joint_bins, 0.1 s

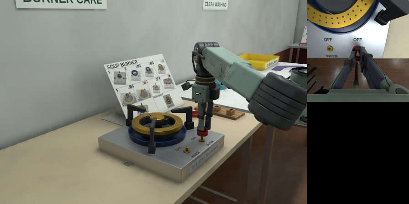R joints -94 104 69 133 65 96 -43, 519 129 111, 0 0 -100, 1 -100 0, 11. Torso joints 589. Base. Camera 102 916 479, 60 -74 -31, -78 -63 -1

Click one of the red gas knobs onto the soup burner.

128 127 129 129 129 127 128 0 128 128 128 128
